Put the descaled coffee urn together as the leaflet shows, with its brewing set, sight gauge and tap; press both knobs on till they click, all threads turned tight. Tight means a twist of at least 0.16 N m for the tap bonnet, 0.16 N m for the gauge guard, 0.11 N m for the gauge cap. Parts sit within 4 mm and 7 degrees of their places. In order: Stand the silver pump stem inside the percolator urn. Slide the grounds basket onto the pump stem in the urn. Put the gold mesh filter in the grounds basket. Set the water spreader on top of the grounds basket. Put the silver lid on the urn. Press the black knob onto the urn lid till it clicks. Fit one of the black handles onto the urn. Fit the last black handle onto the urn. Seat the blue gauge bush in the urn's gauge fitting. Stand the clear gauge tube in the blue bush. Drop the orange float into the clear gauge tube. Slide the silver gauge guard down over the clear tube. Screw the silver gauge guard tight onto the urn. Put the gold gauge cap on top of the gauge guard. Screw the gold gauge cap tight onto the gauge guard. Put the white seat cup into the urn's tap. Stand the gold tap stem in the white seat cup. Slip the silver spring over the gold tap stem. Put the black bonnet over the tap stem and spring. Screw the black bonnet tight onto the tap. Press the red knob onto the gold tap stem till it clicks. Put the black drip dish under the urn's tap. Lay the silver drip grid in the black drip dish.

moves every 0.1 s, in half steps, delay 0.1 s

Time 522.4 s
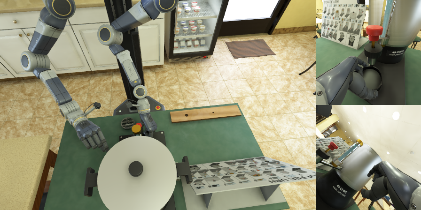C553 R447653312548561437553423466027t515518624i515576625m506543574r490540566l478539560e357622406 L479689338463580453422500562053t515498624i515405626m506455563r490457556l478458551e443607434

Lt502490501
hold
hold
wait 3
L500506502e501500492
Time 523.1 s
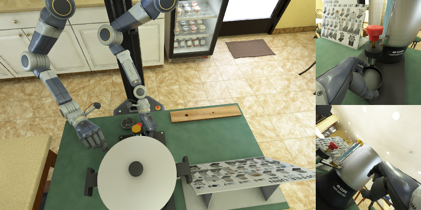C553 R447653312548561437553423466027t515518624i515576625m506543574r490540566l478539560e357622406 L479689338463580453422500562053t516499624i515405626m506455563r490457556l478458551e443607434

L500512500t499490500
L502514500
L502510500
L502508502
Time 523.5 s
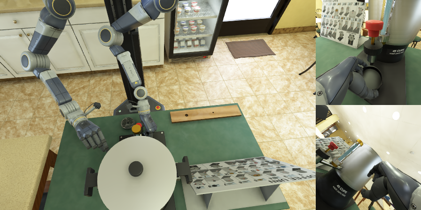C553 R447653312548561437553423466027t515518624i515576625m506543574r490540566l478539560e357622406 L479692338462580453422500562053t515498624i515405626m506455563r490457556l478458551e445609434

L502506502
hold
hold
hold
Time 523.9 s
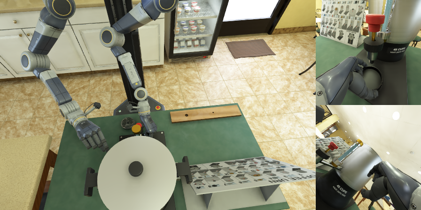C553 R447653312548561437553423466027t515518624i515576625m506543574r490540566l478539560e357622406 L479693338463580453422500562053t515498624i515405626m506455563r490457556l478458551e445610434

L502502502
L502504502
hold
hold
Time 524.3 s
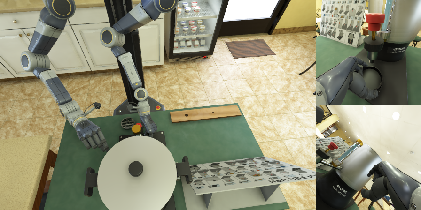C553 R447653312548561437553423466027t515518624i515576625m506543574r490540566l478539560e357622406 L479693338463580453422500562053t515499624i515406626m506455563r490457556l478458551e445610434

Lt501495501i500505501
Lt500501500i500501500
Lt500501500i500499500
Lt500502500i500497500
Lt500503500i500496500
Lt500510500i500494499m500501503r500501502l500501501
Lt500508500i500494498m500500506r501503503l500500503
